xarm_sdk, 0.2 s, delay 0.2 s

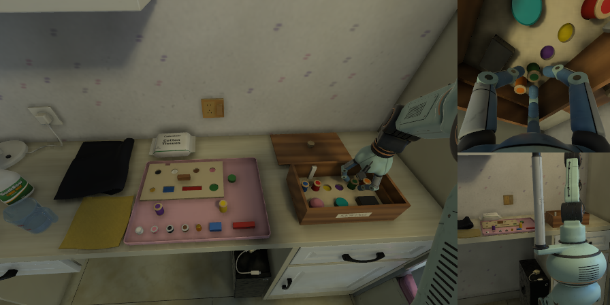R 456 -237 55, 7 1 -100, 98 18 7, 37, tips 0 -26 147, 23 13 146, -23 13 147. Base. Head -3 46. Camera 57 206 617, 70 -3 -72, -5 -100 0
arm.set_servo_cartesian([456.4, -236.7, 54.8, 176.2, 0.1, 100.2])
arm.set_gripper_position(219)
arm.move_thumb(0.0, -26.1, 146.5)
arm.move_index(22.7, 13.2, 146.3)
arm.move_middle(-23.2, 12.9, 146.6)
base.move(0.0, 0.0, 0.0)
head.move(-2.8, 45.7)

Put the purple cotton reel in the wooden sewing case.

arm.set_servo_cartesian([451.6, -191.2, 111.0, 176.2, 0.2, 100.2])
arm.set_gripper_position(173)
arm.move_thumb(0.0, -22.1, 145.0)
arm.move_index(18.2, 10.2, 144.8)
arm.move_middle(-17.7, 10.4, 144.6)
base.move(0.0, 0.2, 0.0)
